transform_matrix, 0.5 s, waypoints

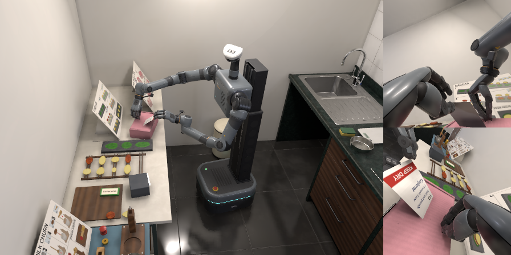R 683 -204 93, 0 0 -100, 61 79 0, 0, tips 16 41 123, 24 51 124, 6 50 124, -13 51 121. L 566 -97 156, 85 -40 -33, -45 -24 -86, 15, tips 17 -30 124, 25 -62 124, 6 -62 125, -14 -62 121. Base. Camera 883 1717 1475, -24 -75 -61, -96 29 3
right matrix: -0.795 0.607 0.000 0.683 0.607 0.795 -0.002 -0.204 -0.001 -0.002 -1.000 0.093; gripper: 0.000; thumb: 0.016 0.041 0.123; index: 0.024 0.051 0.124; middle: 0.006 0.050 0.124; ring: -0.013 0.051 0.121
left matrix: -0.269 -0.448 0.853 0.566 -0.885 -0.236 -0.402 -0.097 0.381 -0.863 -0.333 0.156; gripper: 0.015; thumb: 0.017 -0.030 0.124; index: 0.025 -0.062 0.124; middle: 0.006 -0.062 0.125; ring: -0.014 -0.062 0.121
base: 0.000 0.000 0.000

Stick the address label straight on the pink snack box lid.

right matrix: -0.800 0.600 -0.004 0.681 0.600 0.800 -0.002 -0.207 0.001 -0.004 -1.000 0.124; gripper: 0.033; thumb: 0.017 0.021 0.124; index: 0.025 0.072 0.125; middle: 0.006 0.072 0.125; ring: -0.015 0.072 0.121
left matrix: -0.264 -0.445 0.856 0.584 -0.884 -0.243 -0.399 -0.118 0.385 -0.862 -0.330 0.171; thumb: 0.017 -0.031 0.124; index: 0.025 -0.062 0.125; middle: 0.006 -0.063 0.125
